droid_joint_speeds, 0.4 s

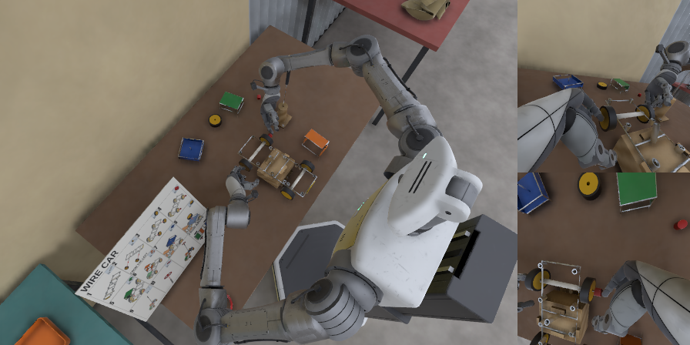R joints 65 57 -91 66 -52 75 -143, 551 -237 85, -76 55 -36, 39 -5 -92, 24, tips 14 23 134, 15 79 135, 7 47 80, -11 43 71. L joints 30 40 -50 106 -138 32 -109, 519 -30 62, -9 -77 -63, -99 12 0, 38, tips 12 -13 134, 15 -87 134, 7 -47 80, -11 -43 72. Torso joints 694. Base. Camera 236 330 1204, 21 -31 -93, -81 -58 1

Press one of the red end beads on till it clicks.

[-0.01, 0.03, 0.01, -0.02, 0.00, 0.03, -0.04, 0.73, -0.002, -0.007, 0.000, 0.003, 0.010, 0.002, 0.000, 0.000, 0.000, 0.000, 0.000, 0.000, 0.00, 0.05, -0.01, 0.01, 0.04, -0.03, -0.01, 0.61, 0.000, 0.000, 0.000, 0.004, -0.003, 0.003, 0.000, 0.000, 0.000, 0.000, 0.000, 0.000, 0.000, 0.000, 0.000, 0.000]
